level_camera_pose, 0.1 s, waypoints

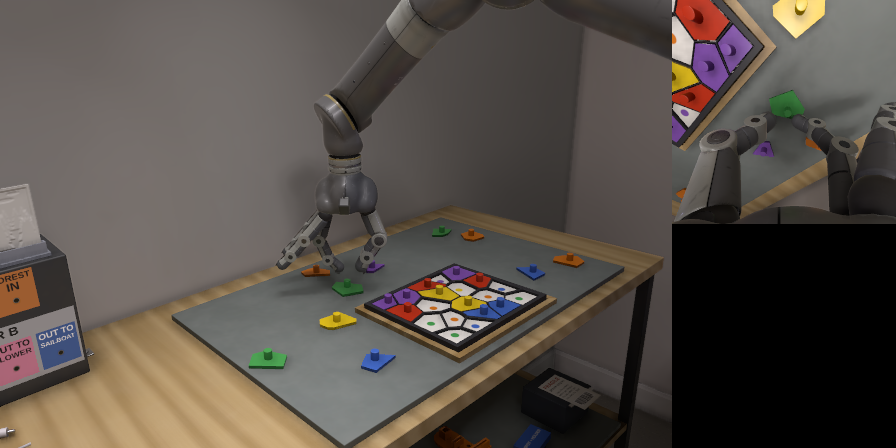R 8 417 998, 1 100 0, -99 1 10, 20, tips 0 -23 176, 30 122 159, 0 21 178, -30 123 158. Base. Camera 487, -1 32 95, 100 4 0
R502604500501600500401501510020t500500500i500500500m500500500r500500500 B500500500

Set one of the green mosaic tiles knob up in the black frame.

R501605500500600500400500509021i500502498r500503498
